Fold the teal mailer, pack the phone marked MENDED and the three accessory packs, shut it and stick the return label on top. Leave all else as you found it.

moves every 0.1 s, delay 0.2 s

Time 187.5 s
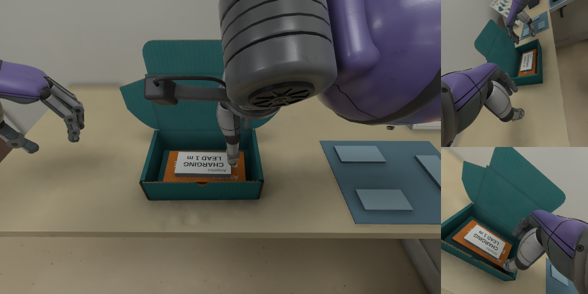C547 R504564312500600500499500600059t515510625i521584625m504583625r487584621e580524293 L435558308500600500413500450040t515480624i521426625m504426625r487425621e377542243 E500547

B483506501
B468511501
B458514502
B455515502
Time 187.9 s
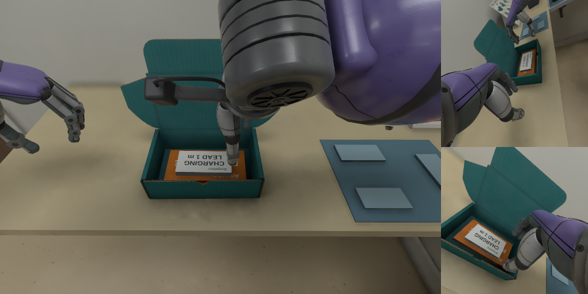C547 R504564312500600500499500600059t515510625i521584625m504583625r487584621e579524292 L435559308500600499413499450040t515480624i521426625m504426625r487425621e377542242 E500547

B463513502
B477508501
hold
hold
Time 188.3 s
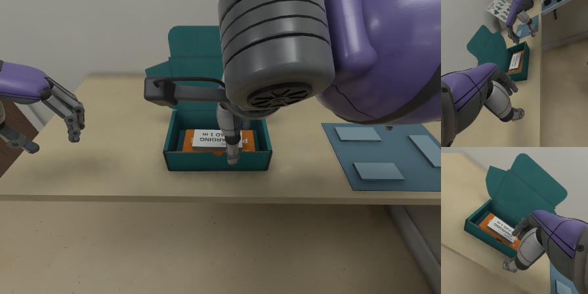C547 R504564313500600501499499600059t515510625i521584625m504583625r487584621e579524293 L435559308500600500413500450040t515480624i521426625m504426625r487425621e377542243 E500547

hold
hold
hold
hold
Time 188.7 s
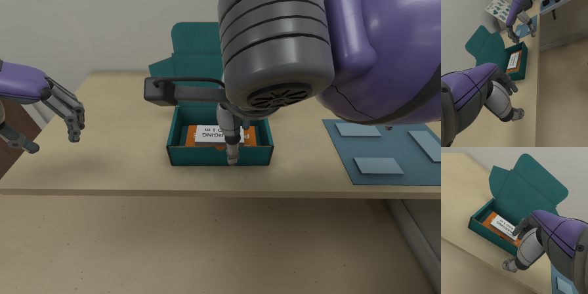C547 R504564313500600500499500600059t515510625i521584625m504583625r487584621e579524293 L435559308500600500413500450040t515480624i521426625m504426625r487425621e377542243 E500547

hold
R506497504500492500500i500499500 L507496511500506500500t500501501i500499500m500499500r500499500
R512494508500485500500 L515491523500513500500t500503501i500498500m500498500r500498500
R517493511500481500500t500501500 L522488531500518500500t500502500i500498500
